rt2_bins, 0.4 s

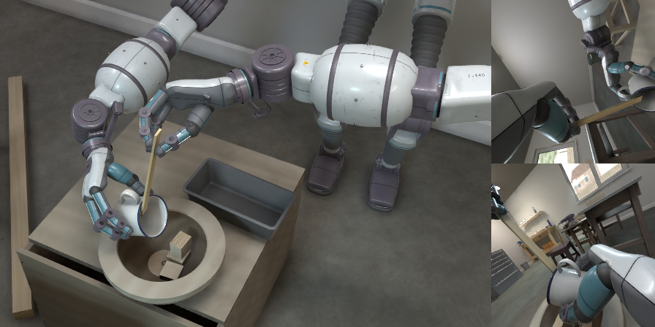R 759 -402 503, 20 87 -45, 98 -16 13, 74, tips 22 10 153, 30 106 155, 7 104 155. L 759 -344 728, 92 -20 -33, 16 98 -15, 0, tips 23 -47 153, 30 -68 155, 7 -66 154. Camera 1464 14 1483, -68 -18 -71, -31 95 5

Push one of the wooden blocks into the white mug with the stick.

0 128 130 126 144 126 128 127 128 128 128 128 128 128 128 128 128 127 118 133 141 126 128 255 128 128 128 128 128 128 128 128 128
